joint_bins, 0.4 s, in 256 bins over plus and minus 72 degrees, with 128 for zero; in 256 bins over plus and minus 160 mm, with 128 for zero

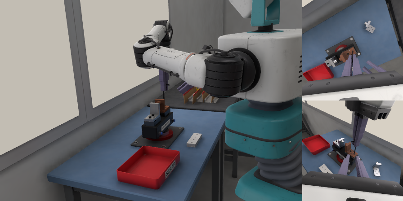R joints 64 62 -63 122 -95 44 -4, 487 -87 1049, 42 71 -57, 86 -51 0, 24. L joints 96 -2 -77 55 -93 104 64, 533 -23 1065, 1 0 -100, 11 -99 0, 4. Torso joints 394. Base. Camera -344 812 1355, 73 -63 -27, -66 -75 -6

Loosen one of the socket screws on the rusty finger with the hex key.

128 128 128 128 128 128 128 49 129 128 126 125 129 127 36 1 128 128 128 128
